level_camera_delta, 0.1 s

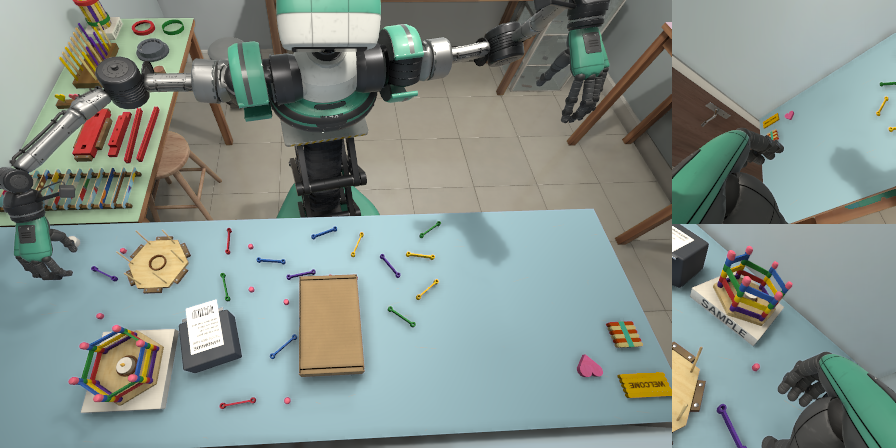R -651 783 324, 0 100 1, 9 1 -100, 48, tips 15 16 124, 21 79 125, 4 78 126, -12 79 122, -28 81 109. L 492 512 604, 0 100 -1, -21 1 98, 96, tips 15 12 123, 21 -106 124, 4 -106 125, -13 -107 122, -28 -104 102. Base. Camera 912, 1 88 48, 100 -1 0

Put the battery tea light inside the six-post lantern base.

R463517533500511500503t500498500i500502500m500501500r500502500l500501500 L499500500 B500500500
